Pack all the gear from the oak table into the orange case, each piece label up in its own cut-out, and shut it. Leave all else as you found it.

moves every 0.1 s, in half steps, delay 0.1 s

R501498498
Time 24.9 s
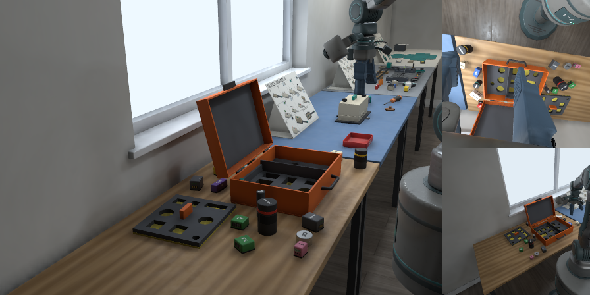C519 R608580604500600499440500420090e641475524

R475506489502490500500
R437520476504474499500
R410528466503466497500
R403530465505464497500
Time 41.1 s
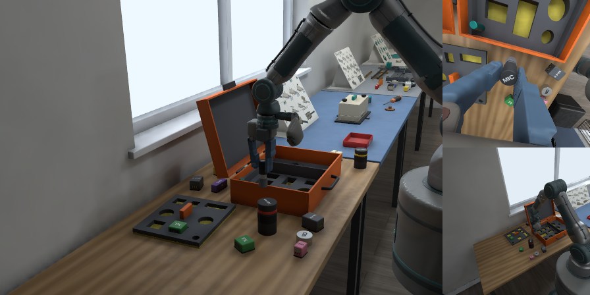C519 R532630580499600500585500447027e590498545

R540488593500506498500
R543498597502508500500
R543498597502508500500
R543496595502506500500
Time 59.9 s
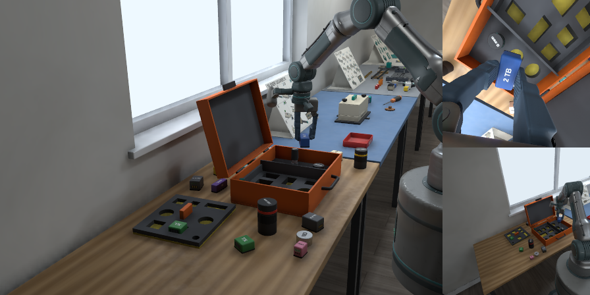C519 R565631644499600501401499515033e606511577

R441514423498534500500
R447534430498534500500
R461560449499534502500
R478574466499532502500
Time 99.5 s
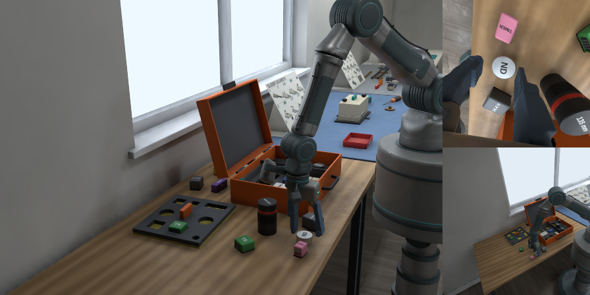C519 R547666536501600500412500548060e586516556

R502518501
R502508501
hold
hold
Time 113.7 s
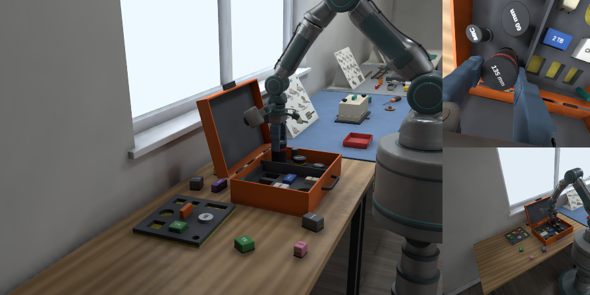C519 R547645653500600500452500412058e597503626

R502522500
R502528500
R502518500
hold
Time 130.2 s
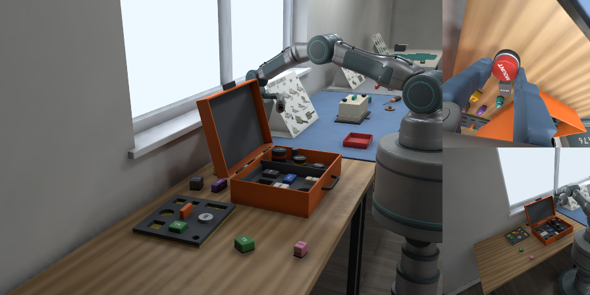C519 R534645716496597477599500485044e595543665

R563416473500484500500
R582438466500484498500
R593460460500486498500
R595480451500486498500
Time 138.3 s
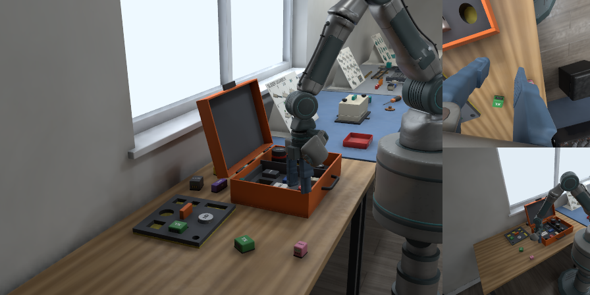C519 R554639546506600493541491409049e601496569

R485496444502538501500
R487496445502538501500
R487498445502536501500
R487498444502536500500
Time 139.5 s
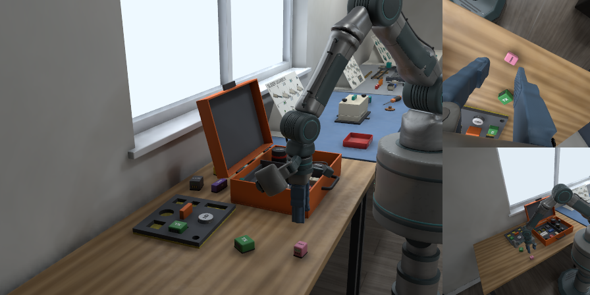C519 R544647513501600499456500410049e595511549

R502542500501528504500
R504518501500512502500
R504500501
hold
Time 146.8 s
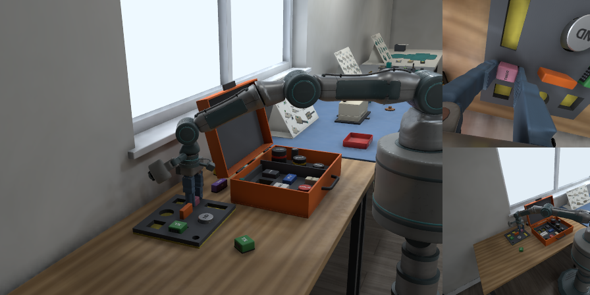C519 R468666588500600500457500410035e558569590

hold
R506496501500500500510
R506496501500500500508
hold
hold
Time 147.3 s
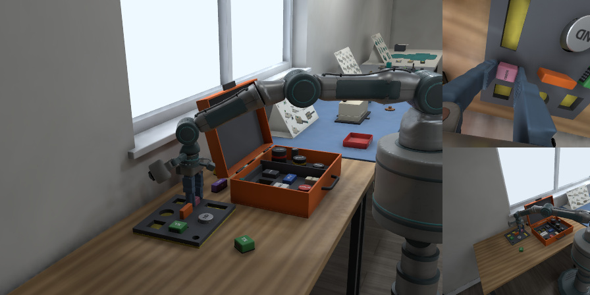C519 R468666588500600500457500410045e558569590

R504490499
R503478497
R505450497500504502500
R510416498503510503500
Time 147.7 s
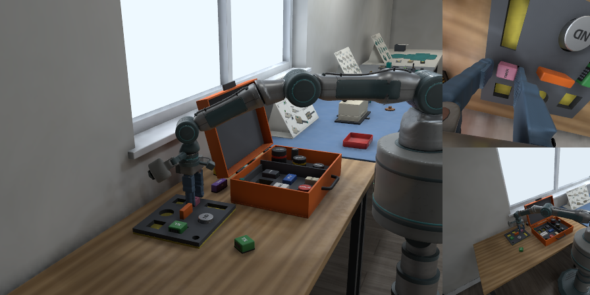C519 R468663588500600500457500410043e559564590

R523396495505516505500
R549402489507518504500
R574426481507520504514
R595458476507522504500
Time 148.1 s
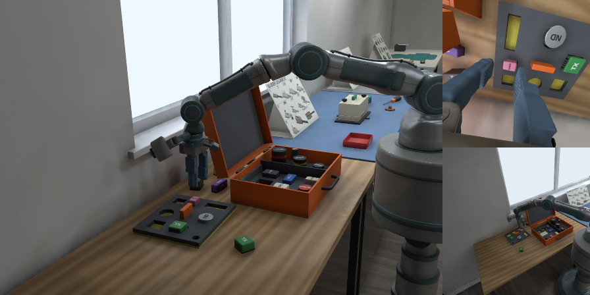C519 R475643586496600504446502416043e566536587

R605490473507522503500
R603512474507522503500
R578516482505516503500
R539506491
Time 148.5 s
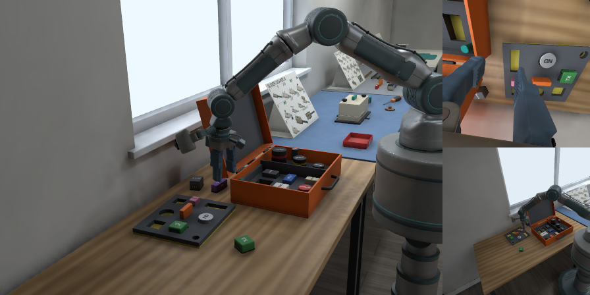C519 R496642580494599510433503426057e576519583

hold
hold
hold
hold
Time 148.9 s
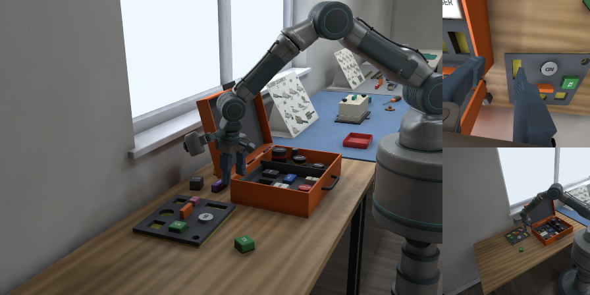C519 R498643580494599511432504427057e576518582

hold
R502498500
hold
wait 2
B500503500
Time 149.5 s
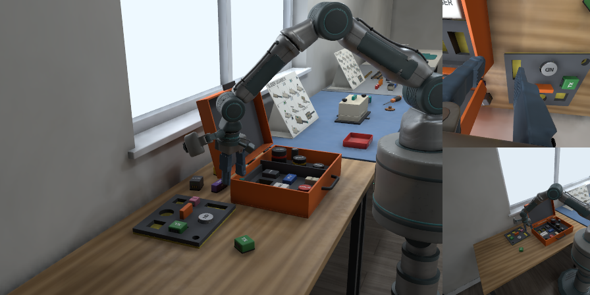C519 R498643580494599511432504427057e576519582

B498513500
B496526500
B494539500
B492549500
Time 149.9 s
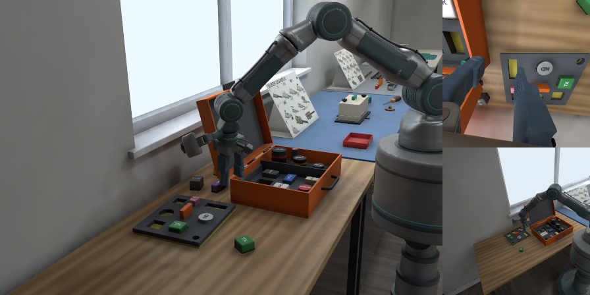C519 R495643573494599510432503427057e571519573

B491556499
B491560499
B491560500
B491555500
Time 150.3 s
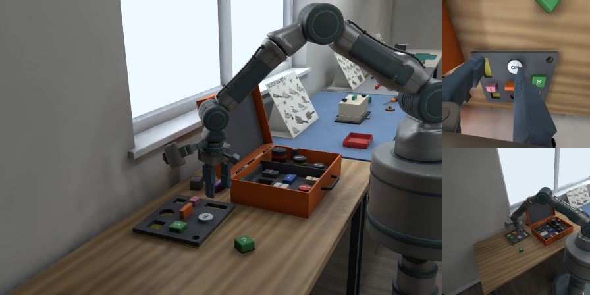C519 R482643551494599511432504427057e559519550

B492548500
B494539500
R503496503 B496526500
B498512500
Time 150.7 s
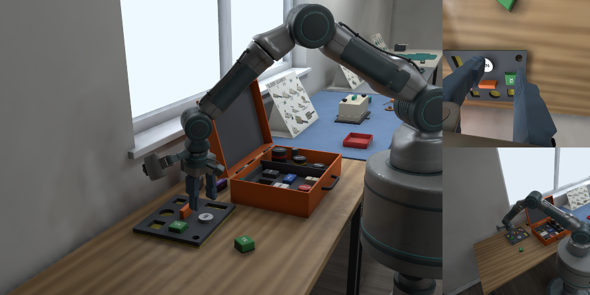C519 R473643533494599511432504427057e551518536

hold
hold
hold
hold
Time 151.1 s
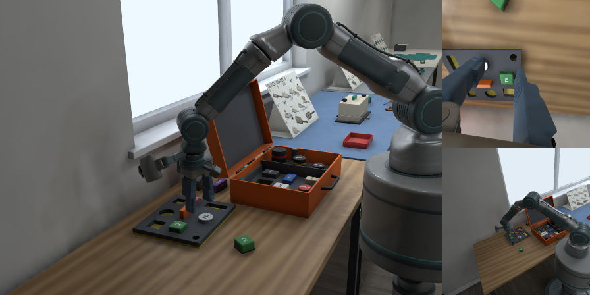C519 R473643533494599510432504427057e551519535

R540512488503512503500
R582524481506522507500
R599528475509526510500
R595528476509526510500
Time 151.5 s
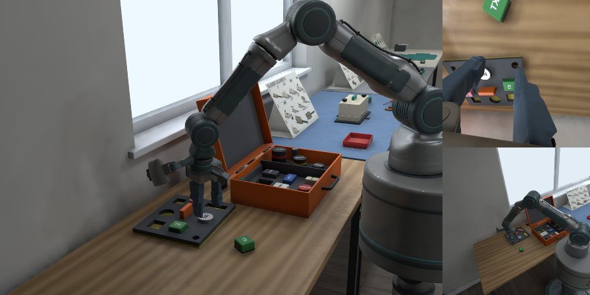C519 R483647530492599514424503435057e555513531

R593532476506526509500
R587530478504524509500
R554516485503516505500
R521502495
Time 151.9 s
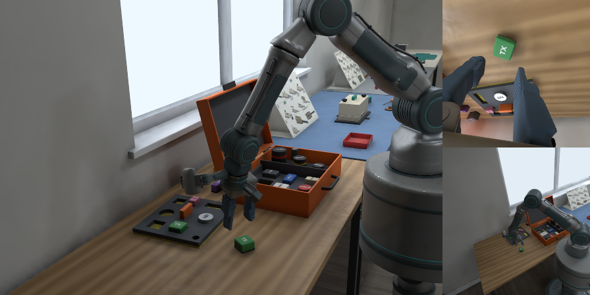C519 R502654525487597521414500449057e560510524

hold
hold
R502498501
hold
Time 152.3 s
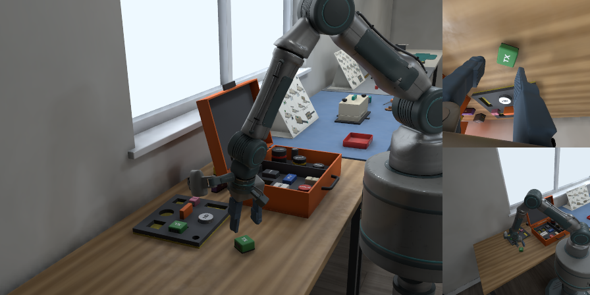C519 R503654525488597521413500451057e560510524

hold
R502498500
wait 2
R502498501
hold
R503512503
R502540508500502500500
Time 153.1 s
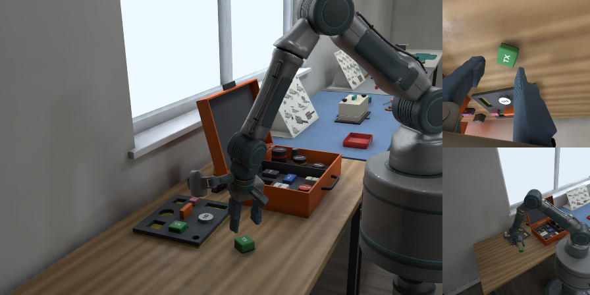C519 R503655525488597521413500451057e559511524

R500554508
R501546504
R502532501
R504520501
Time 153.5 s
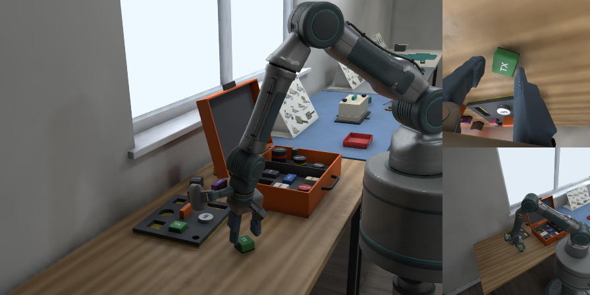C519 R502666526489597521413500451057e553518523

R504512501
hold
R502498500
hold
R502498500500502500460
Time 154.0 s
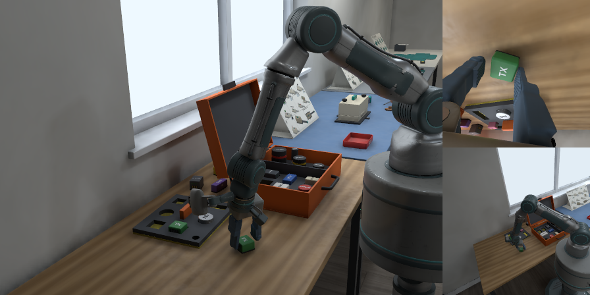C519 R503668526488597521413500451057e552520523

R502498500500502500460
R502498500500500500460
R502496501500500500460
R502496501500500502490
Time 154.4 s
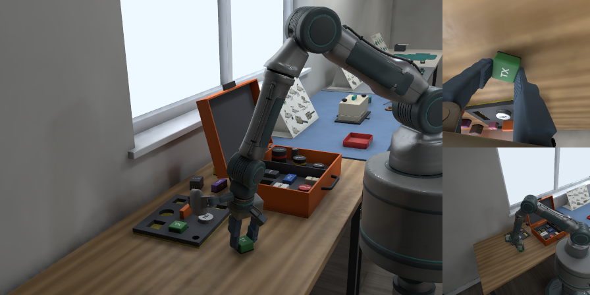C519 R502668526489597522412501452043e552520523

R502496501500500502490
R504498499500500500490
hold
hold
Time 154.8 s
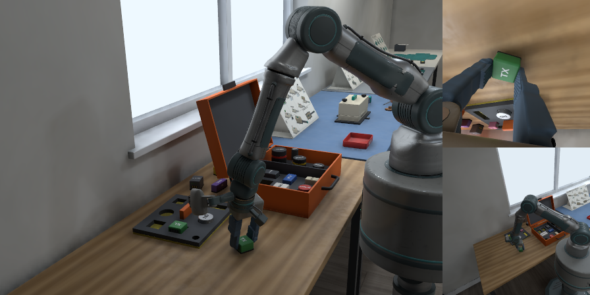C519 R503668526489597522412500452043e552520523

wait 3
R495452505500492500500
R482412510498484500500
R457408520498478500500
R433432530500476498500
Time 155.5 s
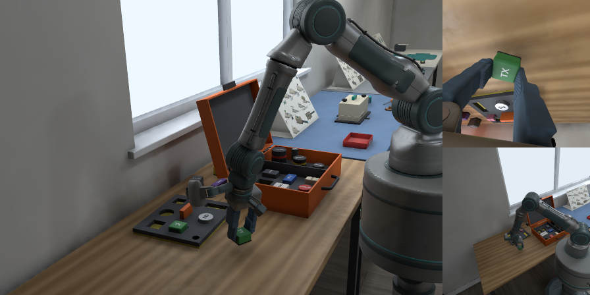C519 R499656527486597520416500445043e558511527

R415454539500476498500
R407468542500476500500
R405480543500476502500
R405488543500476502500
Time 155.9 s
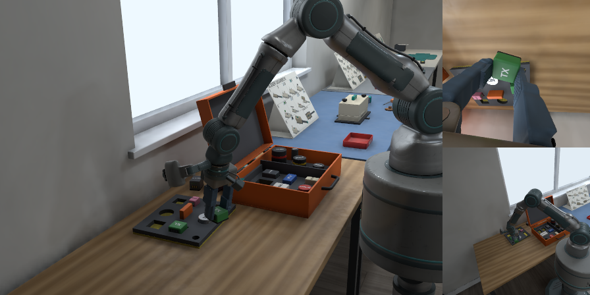C519 R480647536485597517428501431043e553515535

R406492545501476504500
R404496545501476504500
R403498543501474504500
R405500543501474504500
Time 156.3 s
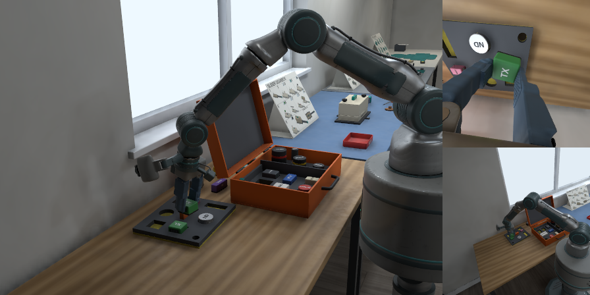C519 R458647545482597514442500419043e545527541

R408508544503476503500
R415514540503478503500
R448510524501486504500
hold
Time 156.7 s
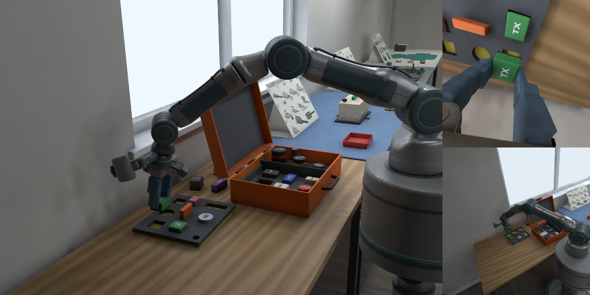C519 R439650554479597511457501410043e538543546

hold
hold
hold
hold
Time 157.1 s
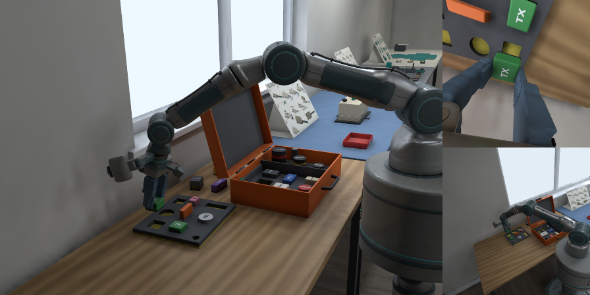C519 R438649554478597511458500409043e538542546

R502530500
R502560501
R502560501500500500500
R502536501
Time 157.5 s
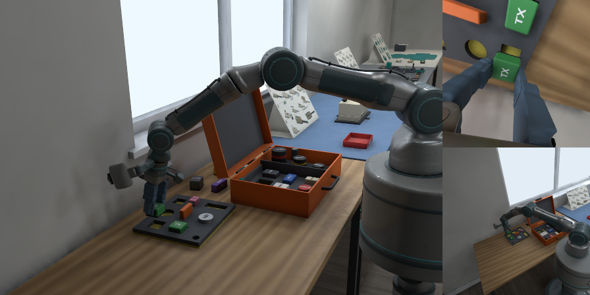C519 R438659554478597511457500410043e536549546

R504520499
R504516499
R502514500
R502512501
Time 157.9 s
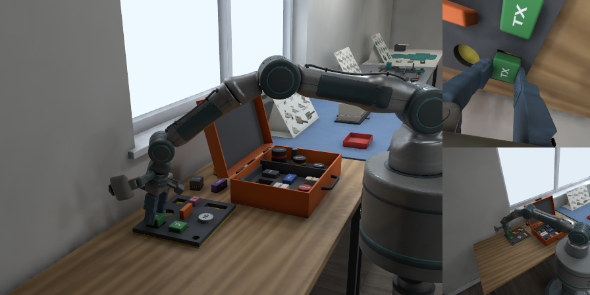C519 R438664554478597511457500410043e535553546

R504506501
hold
hold
hold
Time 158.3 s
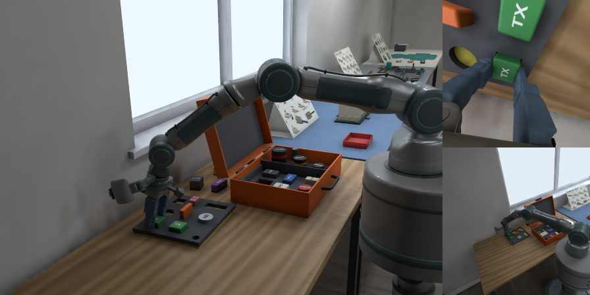C519 R438666554478597511457500410043e535553546

hold
hold
hold
R504494499
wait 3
R502498501500500500510
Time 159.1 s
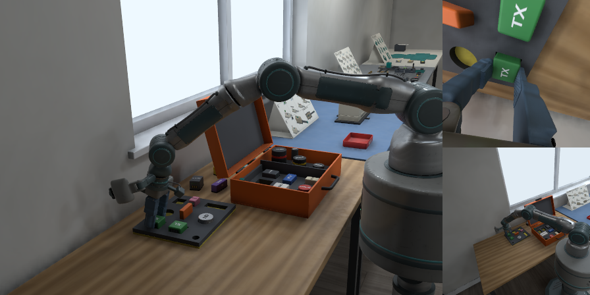C519 R438665554478597511457500410043e535553546

R502496501500500500508
hold
hold
R504490499
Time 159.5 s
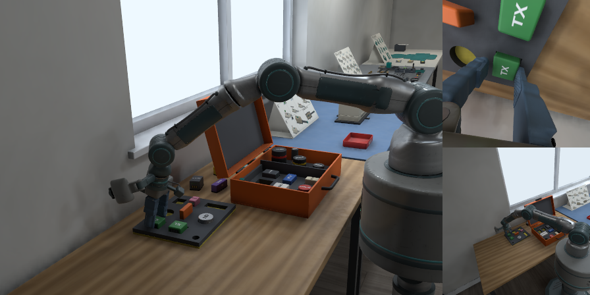C519 R438665554478597511457500410051e535553546

R503478497
R501452496498504500500
R501418498496512499500
R504392499496520499500
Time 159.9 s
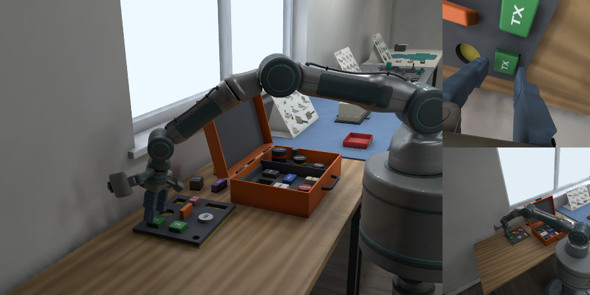C519 R438656553479597510454499411051e536547546

R506388501494522499500
R504390499494524499473
R502392501493524497500
R504390499493524497500
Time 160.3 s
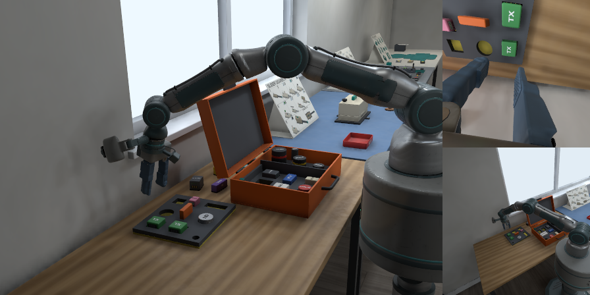C519 R438632553481598509439496421043e541536546

R504390501494526499500
R506390501494526499500
R507390503493524497500
R508392506493524497500
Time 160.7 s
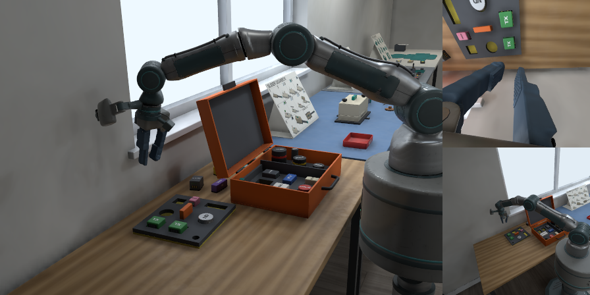C519 R438608553484598508424493435024e544529547

R511392514493524497500
R518396523495524497500
R525400535496524499500
R532410548496524499500
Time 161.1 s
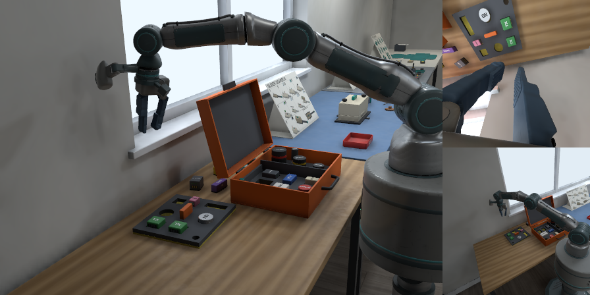C519 R441586558486599507414491451024e545526549

R539420563495526497500
R546438573495526497500
R551454585496524499500
R556468590495524497500
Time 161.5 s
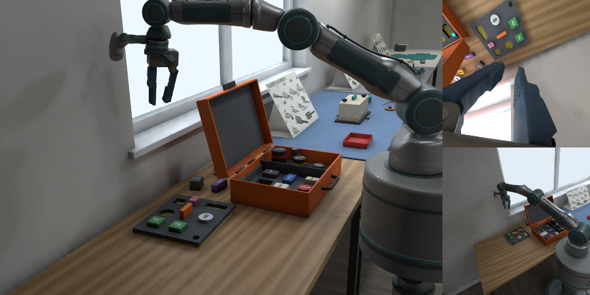C519 R449572574489599505406491469024e551518557

R556478592495526497500
R554490592497526497500
R555494594497524497500
R555496594497524497500
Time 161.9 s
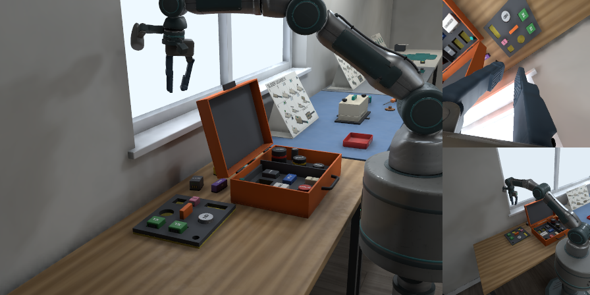C519 R461569594492600504401492488024e558512566

R557498594498526499500
R557498594498526499500
R557496594497524497500
R555496594497524497500
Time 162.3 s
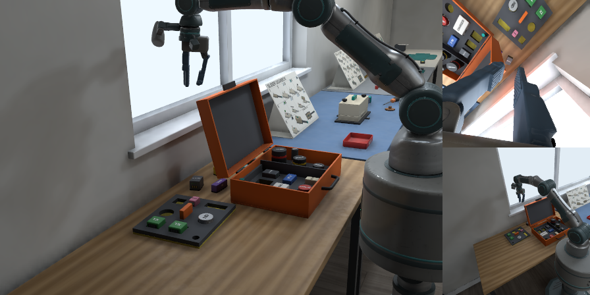C519 R472569615494600502400494507024e564509576

R555498594497526497500
R555498594499526496500
R555498594499524496500
R554500592499524496500
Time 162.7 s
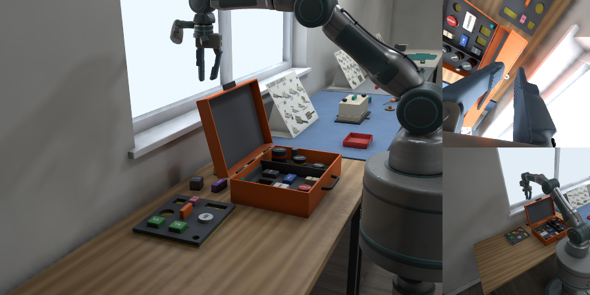C519 R484569636497600501404496526024e567510586

R556502592499526496500
R554506592499526496500
R554512590499524496500
R541514569500520498500
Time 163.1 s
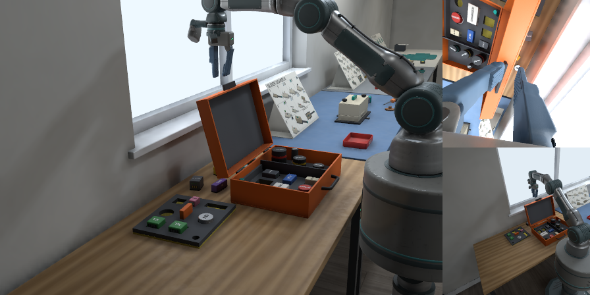C519 R495571657500600500410500545024e569517597

R521506530
hold
hold
hold
